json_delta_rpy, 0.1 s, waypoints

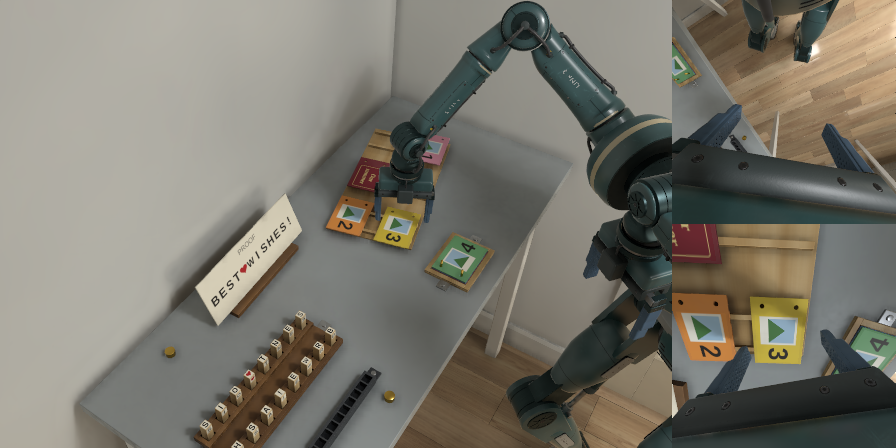R 399 -449 58, 0 0 -100, -92 39 0, 95. L 284 53 319, 0 0 -100, 0 100 0, 110. Base. Camera 880 534 1155, -22 -66 -72, -95 32 0

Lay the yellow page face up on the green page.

{"right": {"position": {"x": 3.5, "y": -5.3, "z": -20.6}, "rotation": {"roll": 0.0, "pitch": 0.0, "yaw": -14.2}}, "left": {"position": {"x": -0.1, "y": 0.0, "z": 0.2}}}
